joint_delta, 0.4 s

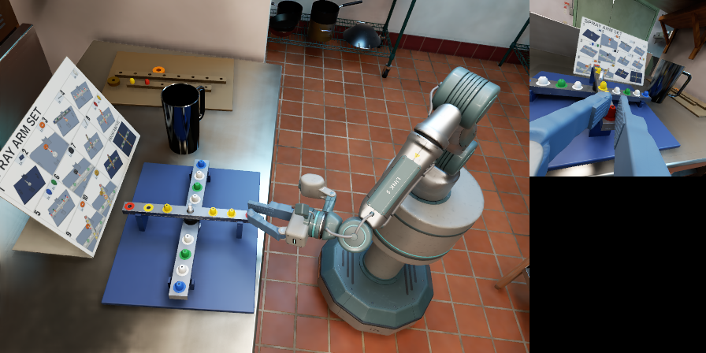R joints -54 31 103 -100 66 -46, 591 387 1005, 96 -21 -17, -21 -98 0, 12. Torso joints 31. Base. Camera 556 937 1777, 2 -65 -76, -98 -14 10

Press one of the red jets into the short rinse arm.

R500500501500500500512 B500500500
